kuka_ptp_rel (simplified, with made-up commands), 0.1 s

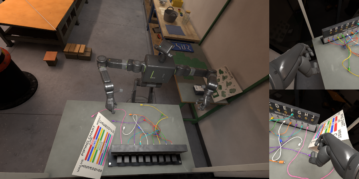R joints 94 97 -90 117 87 -51 39, 402 -400 1055, 7 35 -93, 98 -18 0, 14, tips 18 27 106, 17 68 107, 7 43 74, -10 40 66, -21 40 59. L joints 105 89 -81 124 91 -69 50, 386 320 1152, 4 -36 -93, -100 -9 -1, 14, tips 17 -27 106, 17 -68 108, 6 -44 74, -10 -41 66, -21 -39 60. Torso joints 335. Base. Camera 866 -398 2057, -56 14 -81, 3 99 15

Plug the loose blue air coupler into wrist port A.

L: PTP_REL {A1 -1.23, A2 -3.30, A3 -0.23, A4 0.09, A5 -1.38, A6 1.21, A7 1.41}
L: GRIP(14.5)
